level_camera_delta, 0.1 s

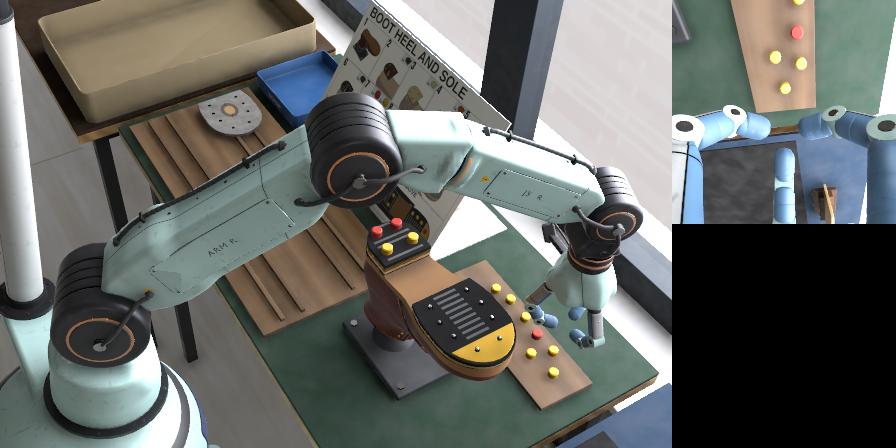R 344 1019 781, -1 100 0, 99 1 -15, 26, tips 0 -21 133, 19 11 133, -18 11 133. Base. Camera 1947, 0 72 70, 100 -1 0

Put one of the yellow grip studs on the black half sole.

R501552499500516499499i500500500m499501500 B500500500
